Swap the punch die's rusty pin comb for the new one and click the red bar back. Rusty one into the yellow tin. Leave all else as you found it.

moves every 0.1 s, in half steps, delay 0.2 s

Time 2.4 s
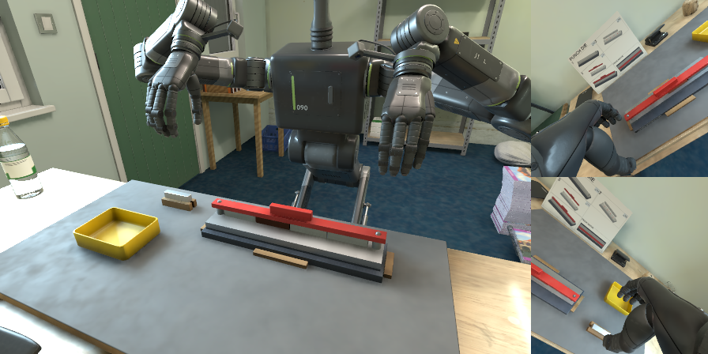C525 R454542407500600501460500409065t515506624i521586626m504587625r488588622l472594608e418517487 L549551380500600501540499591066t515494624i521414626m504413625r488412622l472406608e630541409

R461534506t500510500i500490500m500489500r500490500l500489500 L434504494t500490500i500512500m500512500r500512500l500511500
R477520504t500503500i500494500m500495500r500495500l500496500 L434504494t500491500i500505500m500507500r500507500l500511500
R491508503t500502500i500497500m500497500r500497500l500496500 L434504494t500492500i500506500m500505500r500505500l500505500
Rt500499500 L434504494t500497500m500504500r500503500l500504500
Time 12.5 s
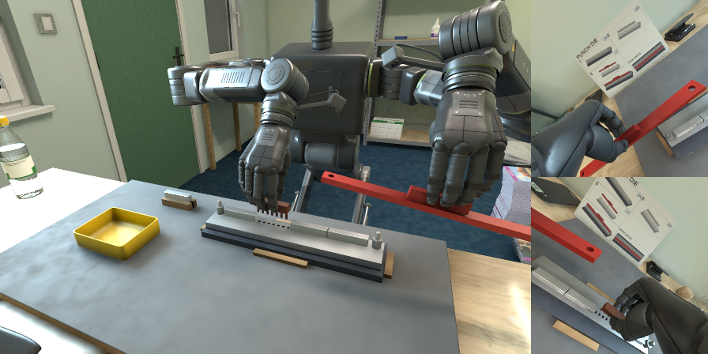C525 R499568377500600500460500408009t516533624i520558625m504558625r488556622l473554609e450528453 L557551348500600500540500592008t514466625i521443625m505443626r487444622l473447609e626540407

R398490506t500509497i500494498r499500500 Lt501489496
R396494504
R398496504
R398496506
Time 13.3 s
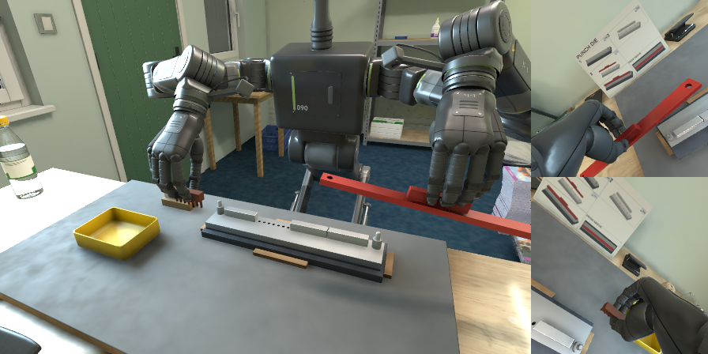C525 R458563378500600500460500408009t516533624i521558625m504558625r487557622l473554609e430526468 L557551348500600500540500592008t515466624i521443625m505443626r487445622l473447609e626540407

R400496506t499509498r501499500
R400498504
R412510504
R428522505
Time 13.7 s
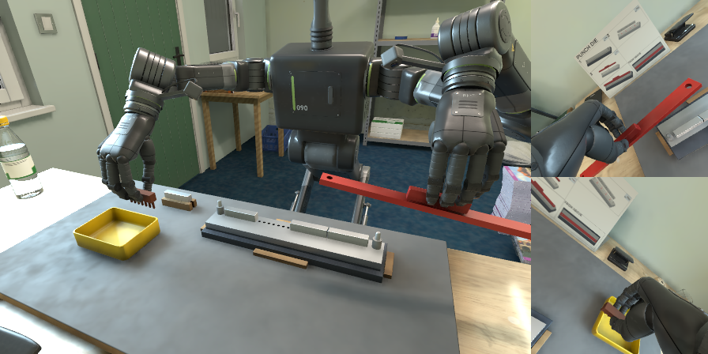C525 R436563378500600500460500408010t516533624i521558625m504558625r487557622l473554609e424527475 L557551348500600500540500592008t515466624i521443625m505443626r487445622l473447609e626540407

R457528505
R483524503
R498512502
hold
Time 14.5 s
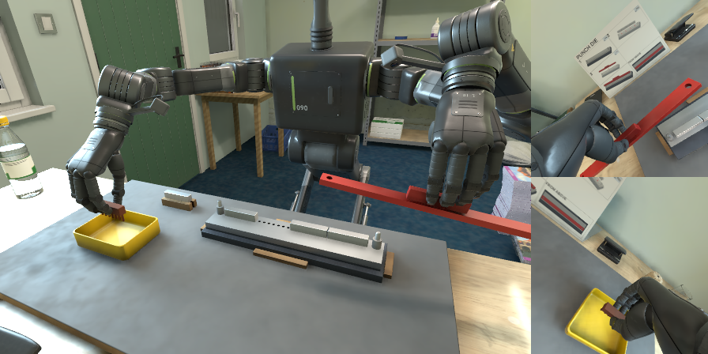C525 R423569378500600500460500409010t515533624i521558625m504558625r488557622l473554609e421531479 L557551348500600500540500592008t515466624i521443625m504443625r488445622l473447609e626540407

hold
hold
hold
R502510502
R504526503
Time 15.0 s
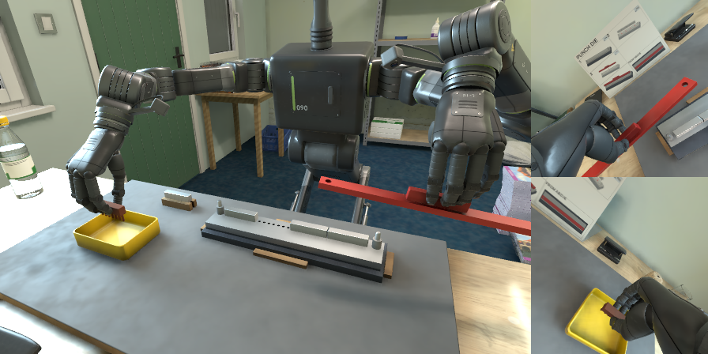C525 R423569378500600500460500409010t515533624i521558625m504558625r488557622l473554609e421531479 L557551348500600500540500592008t516466624i521443625m504444625r488446622l473447609e626540407

R503542505
R501546504
R501538504
R502524502
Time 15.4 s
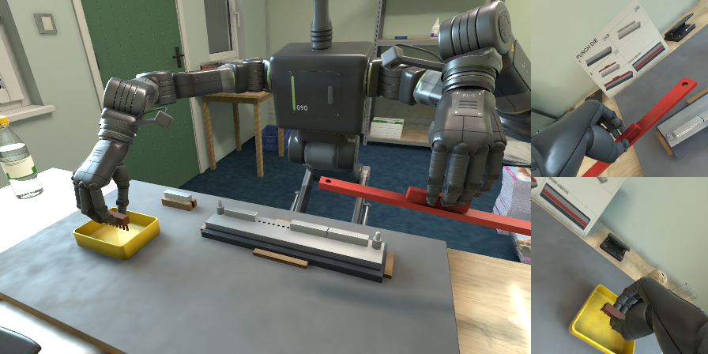C525 R424576379500600500460500409010t515533624i521558625m504558625r488557622l473554609e420533479 L557551348500600500540500592008t516466624i521443625m504444625r488446622l473447609e626540407

R502510502
hold
hold
Rt499507498i500496499r499500500
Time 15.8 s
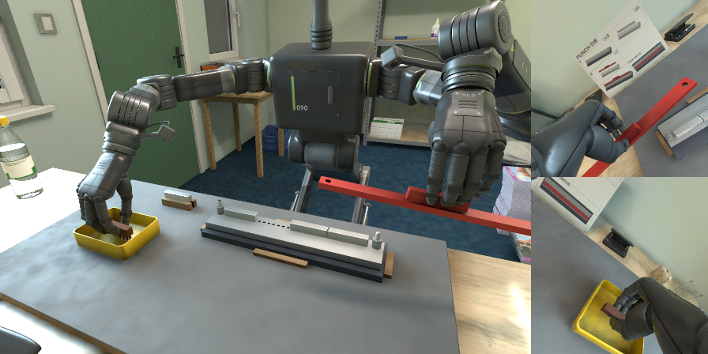C525 R424581379500600500460500409010t515533624i521558625m504558625r488557622l473554609e420536480 L557551348500600500540500591008t516466624i521443625m504444625r488446622l473447609e626540407

Rt500502500i500498500m500499500r499500500
Rt500499500i500501500m500501500r500501500l500501500
Rt500499500i500501500m500502500r501501500l500502500
Rt500498500i500502500m500502500r501502500l500503500
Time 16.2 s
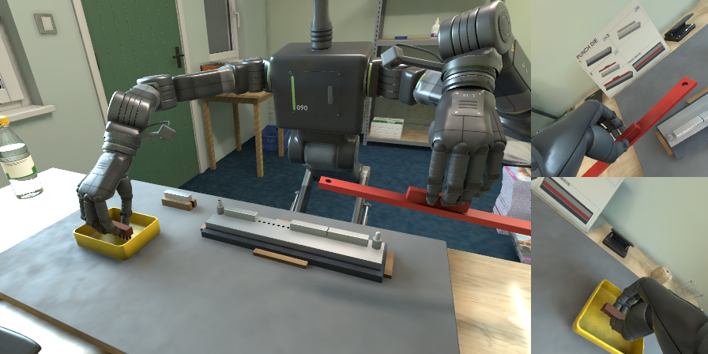C525 R424581379500600500460500409011t515532625i521559626m504558625r487557622l473554609e420536480 L557551348500600500540500592008t516466624i521443625m504444625r488446622l473447609e626540407

Rt500498500i500503500m500503500r500503500l500503500
Rt500495500i500506500m500507500r500508500l500507500 Lt499489497m501502499
Rt500491500i500510500m500511500r500513500l500514500
Rt500493500r500510500l501510500
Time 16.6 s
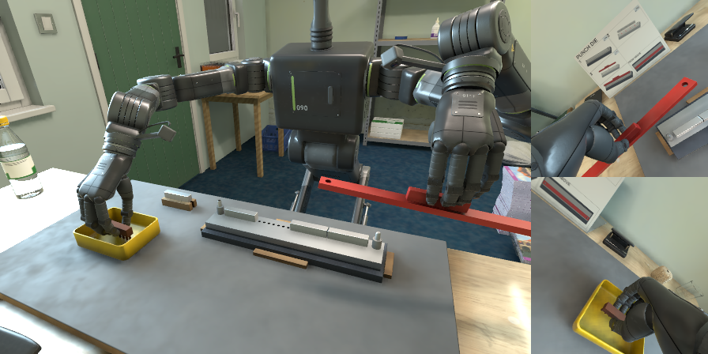C525 R424581379500600500460500409016t515530625i521561626m504561625r488560622l473558609e420536480 L557551348500600500540500592008t516466624i521443625m504444625r488446622l473447609e626540407

Rr500506500l501509500
Rl500506500
hold
hold
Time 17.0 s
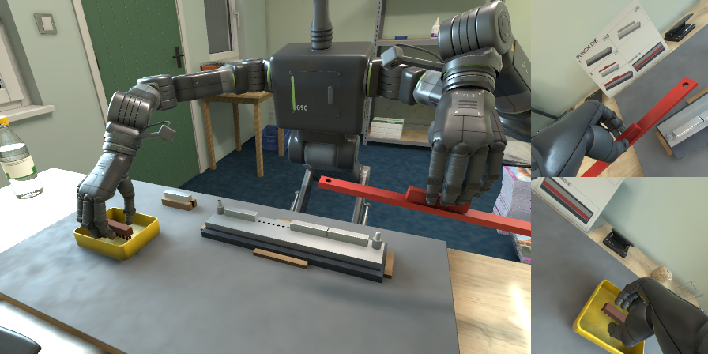C525 R424581379500600500460500409033t515523625i521570626m504571625r488571622l473570610e420536480 L557551348500600500540500591008t515466624i521443625m504443625r488446622l473447609e626540407

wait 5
R500496502
R500488502
R500474502
R503452507
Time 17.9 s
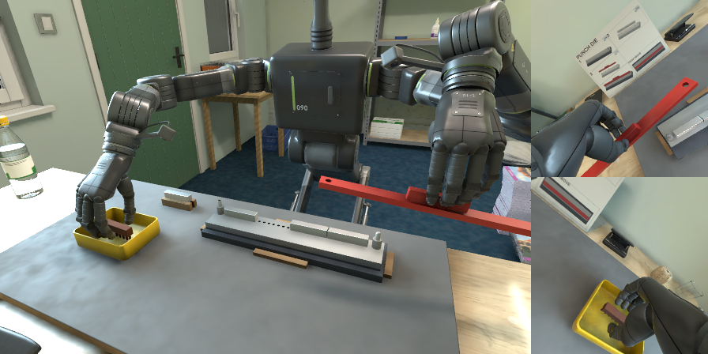C525 R424581379500600500460500409033t515522625i521571626m504571625r488571622l473574610e420536480 L557551348500600500540500592008t515466624i521443625m504443625r488446622l473447609e626540407

R508436513
R524444538
R543468563
R551486577
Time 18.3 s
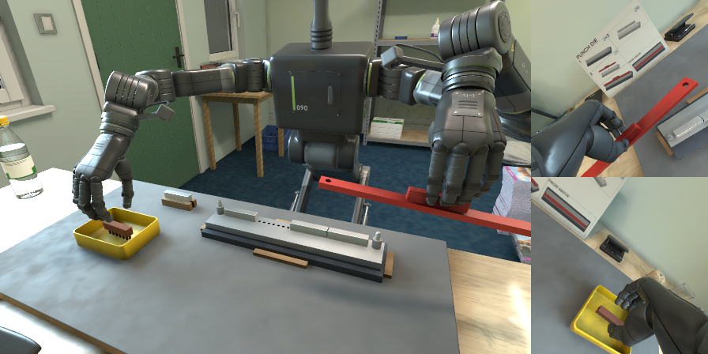C525 R425571380500600500460500409033t515522625i521571626m504571625r488571622l473574610e420532480 L557551348500600500540500592008t515466624i521443625m504443625r488446622l473447609e626540407

R556494582
R556498582
R554502580 Lm500501500
R548516568
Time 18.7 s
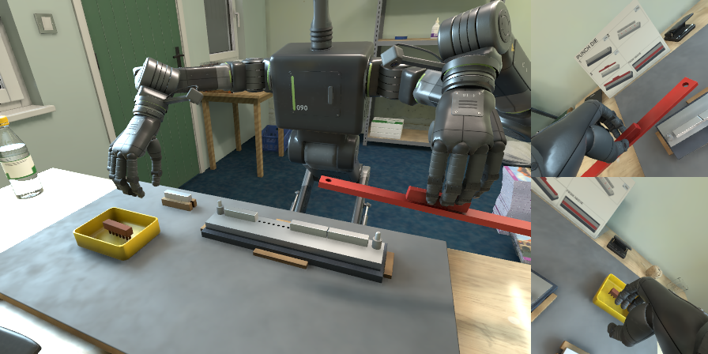C525 R437568397500600499460499409033t515522625i521571626m504571625r488571622l473574610e414531490 L557551348500600500540500592008t515466624i521443625m504443625r488446622l473447609e626540407

R536530552
R521534532
R508526513
R501514504
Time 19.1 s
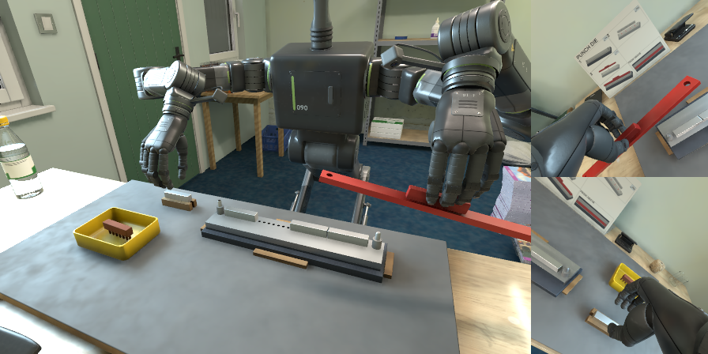C525 R446572410500600499460499409033t515522625i521571626m504571625r488571622l473574610e411532498 L557551348500600500540500592008t515465624i521443625m504442626r488446622l473447609e626540407

Lm500503499
hold
hold
R500504502t500506500i500494500m500495500r500494499l500496500
R500510502
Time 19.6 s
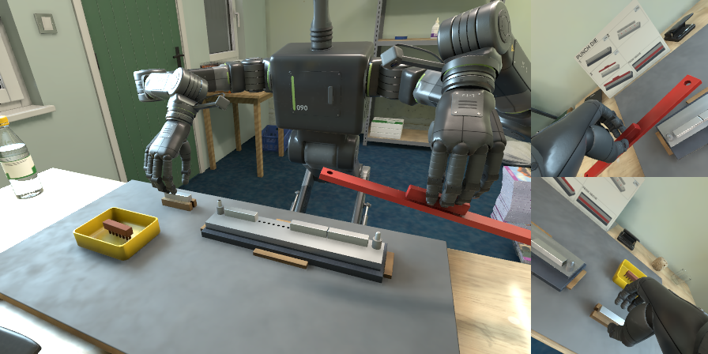C525 R446575410500600500460500409033t515522625i521571626m504571625r488571622l473574610e411534499 L556551348500600500540500591008t515465624i521443625m504443626r488446622l473447609e626540407

R500518502t500506500i500493500m500494500r500494500l500496500
R502522502t500505500i500493500m500494500r500495500l500495500
R501522504t500505500i500493500m500494500r500496500l500495500
R500514502t500505500i500493500m500494500r500495500l500494500
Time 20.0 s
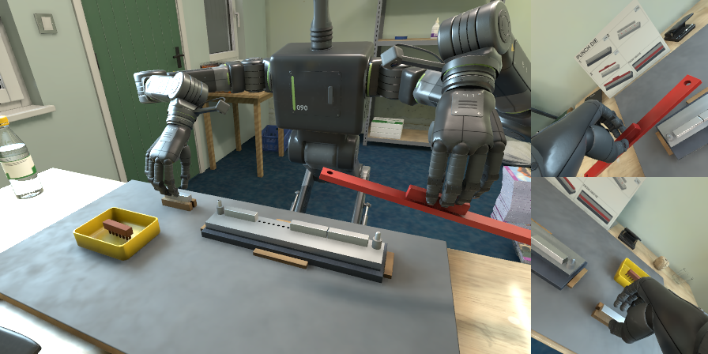C525 R446578410500600500460500409021t515528625i521564626m504565626r488565622l473570610e411535499 L557551348500600500540500592008t515465624i521443625m504443626r488446622l473447609e626540407

R500506502t500505500i500499500m500494500r500495500l500494500
Rt500505500i500500499m500494500r500495500l500494500
Rt500503499i500495498m500499499r500493500l500492500
Rt501507497i500492498m500498498r500499499l500492500
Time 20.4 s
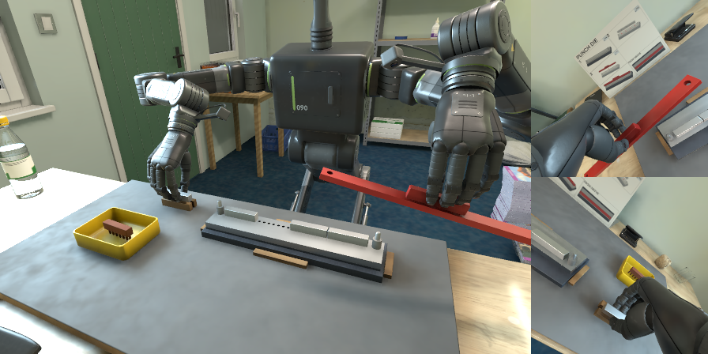C525 R446581410500600500460500409011t515533625i521560626m504559626r488560622l472562610e411536499 L556551348500600500540500592008t515465624i521443625m504443626r488446622l473447609e626540407

Rt501511496i500490498m501497498r500497499
Ri500492498r500497499 Lt501489497m500504498r499500500
Rt501510497r500498499
Rr500497499
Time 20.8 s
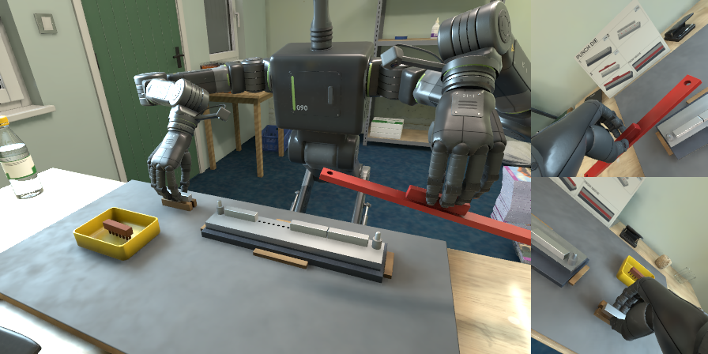C525 R446581410500600500460500408010t515534624i521558626m504559626r487559622l472554610e411536499 L556551348500600500540500592008t515465624i521443625m504443626r488446622l473447609e626540407

hold
hold
R501490504
R501478504
R502464502
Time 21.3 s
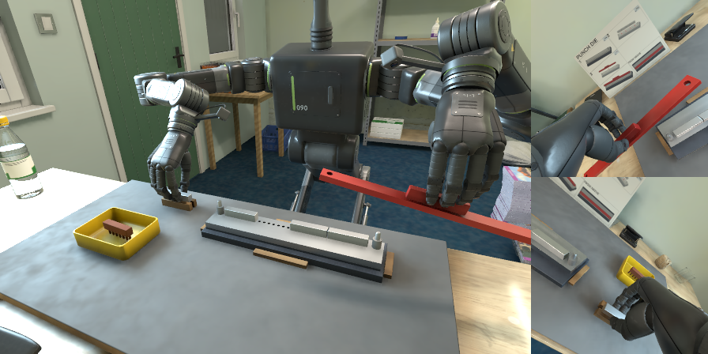C525 R446581410500600500460500408009t515534624i522558626m504559626r487558622l472553610e411536499 L556551348500600500540500592008t515465624i521443625m504443626r487447622l473447609e626540407

R502452500
R509434491
R522424477
R542440452500498500500
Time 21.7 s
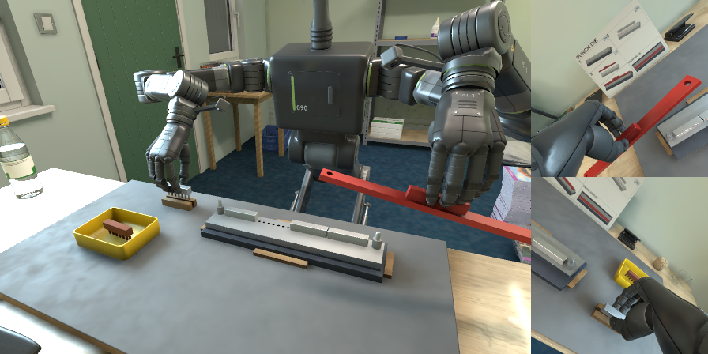C525 R446575410500600500460500409010t516533624i522558626m504558626r487558622l472553610e411534499 L556551348500600500540500592008t515465624i521443625m504443626r487447622l473447609e626540407

R562466431
R575486423500498500500
R580494428
R584496441498498502500
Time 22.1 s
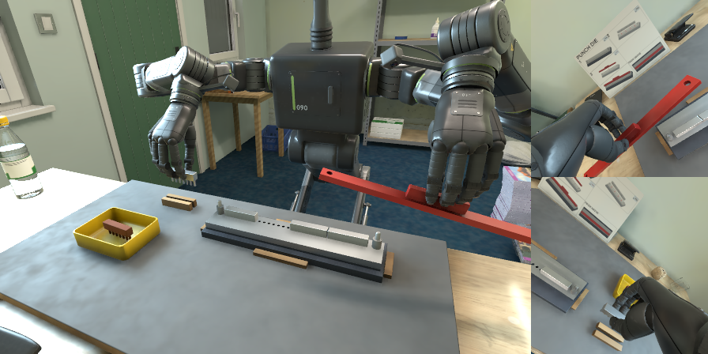C525 R454564400500600500460500408010t516533624i522558626m504558625r487557622l472553610e417529486 L556551348500600499540500592008t515465624i521443625m504443626r487447622l473447609e626540407

R593496450
R598498459498498500500
R601498465498498500500
R602498468498498500500
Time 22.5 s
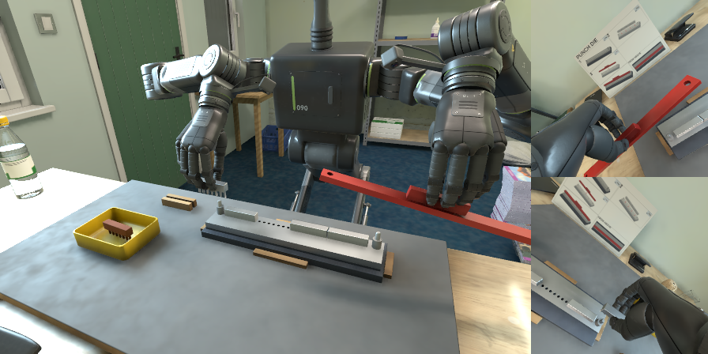C525 R473563386500600500462500408009t516533624i522558626m504558625r487557622l472553610e430527468 L557551348500600500540500592008t515465624i521443625m504443626r487447622l473447609e626540407

R596502471498498500500t500510497m500498499r501497499
R570522479500498500500
R542542489
R515542496
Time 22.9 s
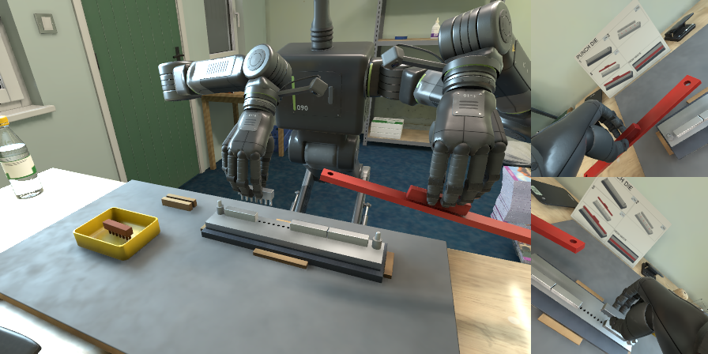C525 R495564378500600500463500407010t516533624i522558626m504558625r487557622l472553610e446526456 L557551348500600500540500592008t515465624i521443625m504443626r487447622l473447609e626540407

R502530502
R499514504
hold
hold
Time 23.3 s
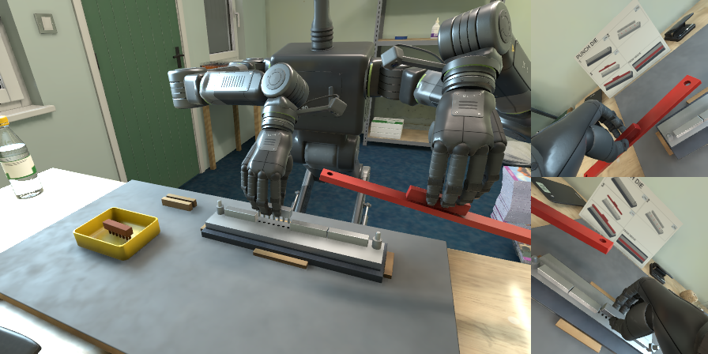C525 R501572376500600500463500407010t516533624i522558626m504558625r488557622l472553610e450529453 L556551348500600500540500592008t515465624i521443625m504443626r487447622l473447609e626540407

hold
hold
hold
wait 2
R497496504
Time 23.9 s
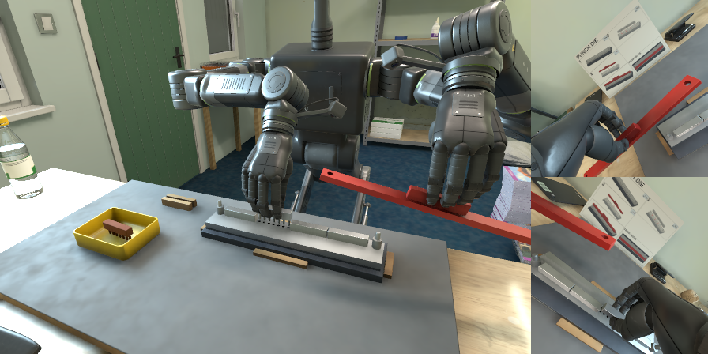C525 R501573376500600500464500407010t516533624i522558626m504558625r488557622l472553610e450530453 L557551348500600500540500592008t515465624i521443625m504443626r487447622l473447609e626540407

hold
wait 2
R498498502498498498500
R498500502496498497500
R497502504
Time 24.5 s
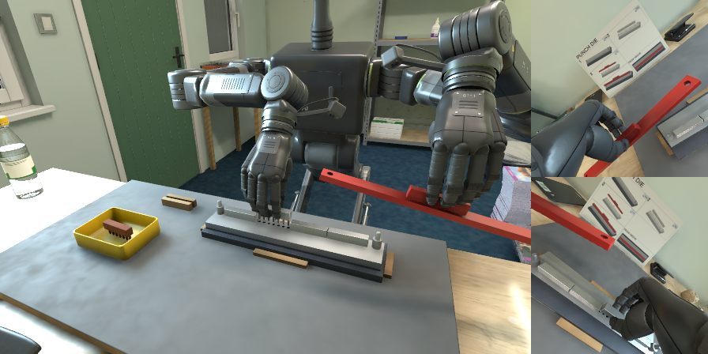C525 R501573376500600500464500407010t516533624i522558626m504558625r488557622l472553610e450530453 L557551348500600500540500592008t515465624i521443625m504443626r487447622l473447609e626540407

R497504504
R500504502
R500506502500500498500
R499504504
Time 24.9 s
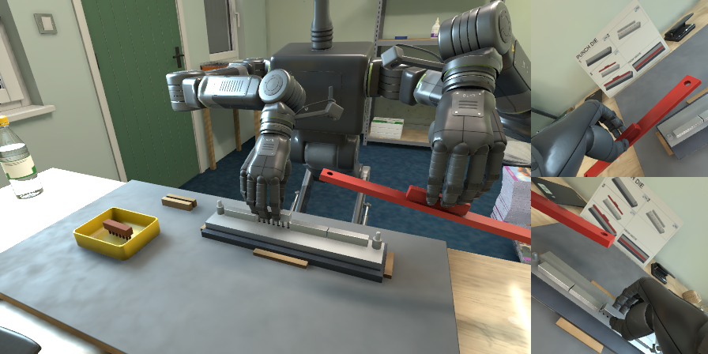C525 R500574376501600499464499407010t516533624i522558626m504558625r488557622l472553610e449531454 L557551348500600500540500591008t515465624i521443625m504443626r487447622l473447609e626540407

R497502504
hold
R500498502
hold
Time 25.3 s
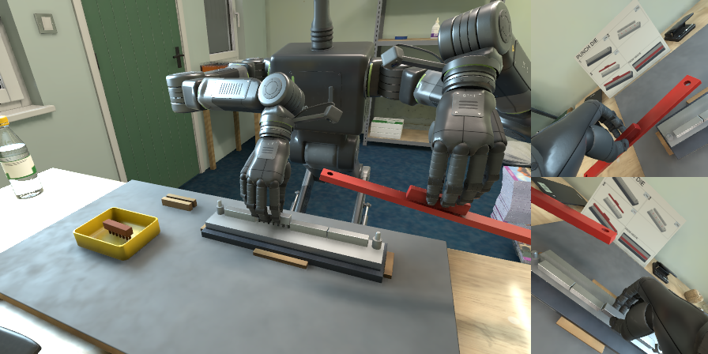C525 R500576376502600499464500407010t516533624i522558626m504558625r488557622l472553610e449532454 L557551348500600500540500592008t515465624i521443625m504443626r487447622l473447609e626540407

hold
R499504504498500500500
R499510504
R499510504
R499506504
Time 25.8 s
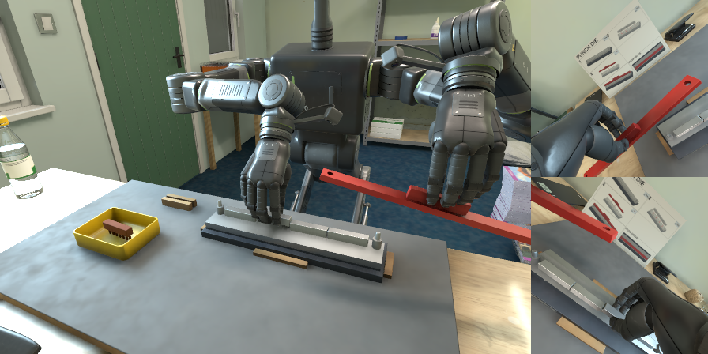C525 R501577376502600498464499407010t516533624i522558626m504558625r488557622l472553610e449532454 L557551348500600500540500592008t515465624i521443625m504443626r487447622l473447609e626540407

R499504504
hold
hold
R498498502t499507498i499494498m500499499r500498499
R498496502t500503500i500498500m500499500r500499500
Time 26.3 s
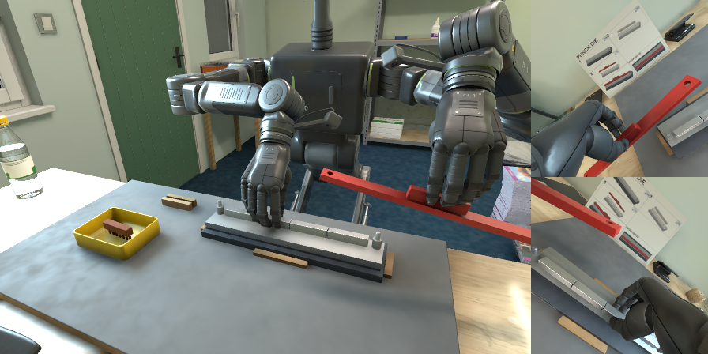C525 R501578376502600498464499407009t516533624i522558626m504558625r488557622l472553610e448533454 L557551348500600500540500592008t515465624i521443625m504443626r487447622l473447609e626540407

Rt500499500i500501500m500501500r500501500l500501500
R499496504t500499500i500502500m500502500r500502500l500502500
Rt500499500i500502500m500503500r500503500l500503500
R500494502t500498500i500502500m500503500r500503500l500503500
R500484502t500495499i500506499m500506500r500507500l500506500
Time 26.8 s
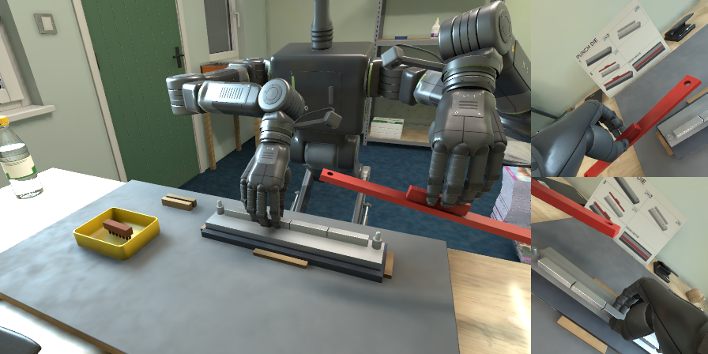C525 R500578376502600498464499407012t516531625i522559626m504559625r488558622l472554610e448533454 L557551348500600500540500592008t515465624i521443625m504443626r487447622l473447609e626540407

R499470504t500490499i500512499m500510500r500512500l500516500
R497448506t499486500i500516499m500515500r500512500l499520500
R489426508t499483500i500517500m500517500r500515500l500518500 Lt500489496m500505497r501500500
R467420519t499487500i500513500m500514500r500513500l501514500
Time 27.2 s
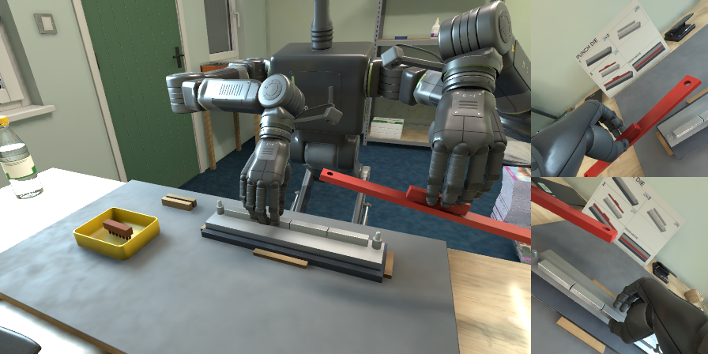C525 R501575376502600498464499407023t516527624i521565626m504566625r488565622l472562610e448531454 L557551348500600500540500591008t515465624i521443625m504443626r487447622l473447609e626540407

R444432532r500511500 L497496506
R422452542t500497500l501507499 L486498510
R413472549 L473500516498500498500
R409484550500500500500 L449504528497502493500t500489497r500499501
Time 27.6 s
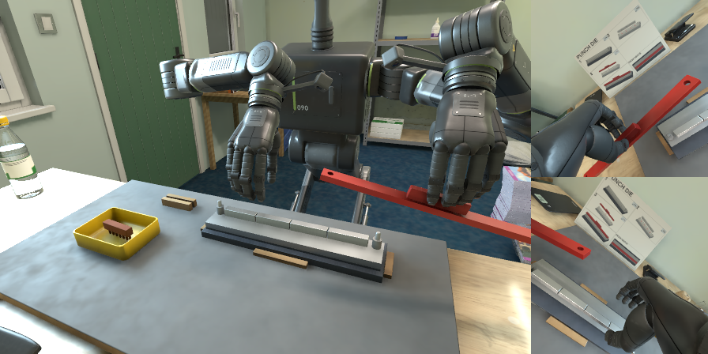C525 R494560380502600498464499407057t515510624i522583625m504583625r487582622l472583610e443524458 L557551348500600500540500592007t515465624i521443625m504443625r488446622l473447609e626540407

R409486550e435510563 L427508539495502493500
R409486550 L414510547493502491500
R409486550 L409512550493502491500
R409486550 L402512553493504491500r500501500
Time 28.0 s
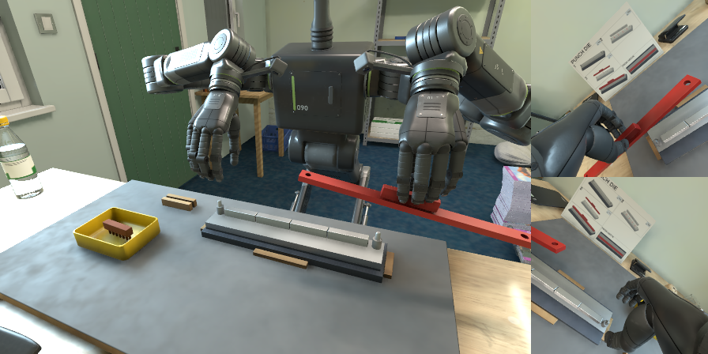C525 R475556390502600497464498407059t515509624i522584625m504584625r487584622l473587609e428524471 L546553353503600498541501591008t515466624i521443625m504443625r488446622l473447609e620541404

R413486549 L404512554493504491500
R419488548 L405512552493502491500e415494486
R426488543 L407514552493502491500e412492490
R447490530 L416520547493504493500e419500497
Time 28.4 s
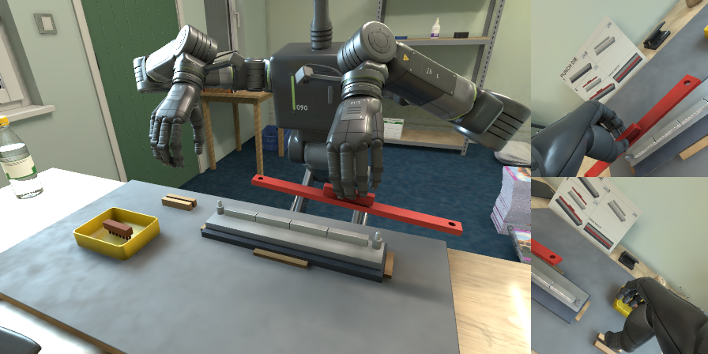C525 R455553400502600497464498407059t515509624i522584625m504584625r487584622l473587609e417525487 L526556364510599492543502590008t515466624i521443625m504443625r488446622l473447609e603541400

R469492517 L431528538495504495500e433508501
R489496508 L460530524496502497500
L486526510
R504496501 L500514502
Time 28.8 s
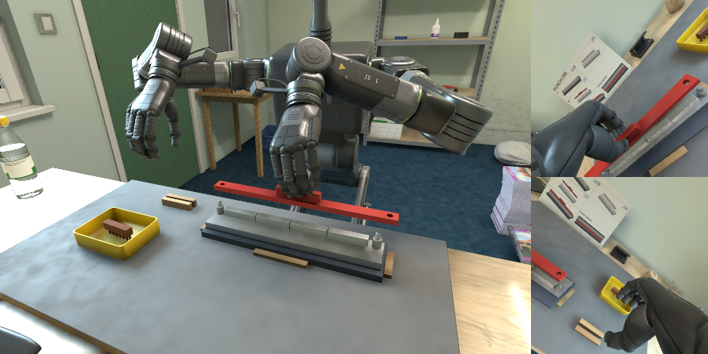C525 R443552407502600497465498407059t515509624i522584625m504584625r487584622l473587609e412526497 L508561373516598487546504589008t515466624i521443625m504443625r488447622l473447609e586541399

L504502501
hold
hold
hold
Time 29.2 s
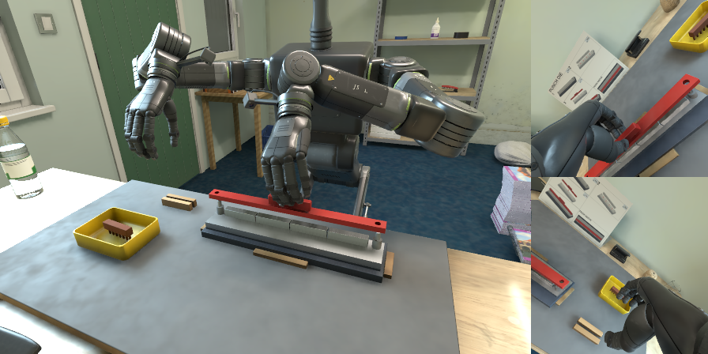C525 R443552407502600498464499407059t515509624i522584625m504584625r487584622l473587609e412526497 L506565374516598487546504589008t515466624i521443625m504443625r488447622l473447609e585543399

hold
Lm501504498
hold
R504498501 L504496501
R506498501 L506496499
hold
Lm500503499
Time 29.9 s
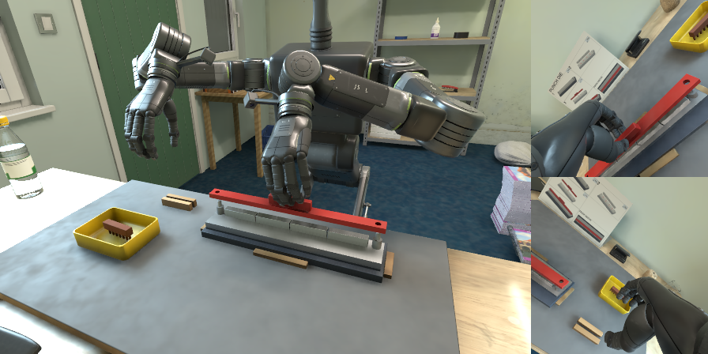C525 R443552407502600498464499407059t515509624i522584625m504584625r487584622l473587609e412526497 L506565374516598487546504589008t515466624i521443625m505443625r488447622l473447609e585543399

R502496500
hold
hold
L500498502498500498500
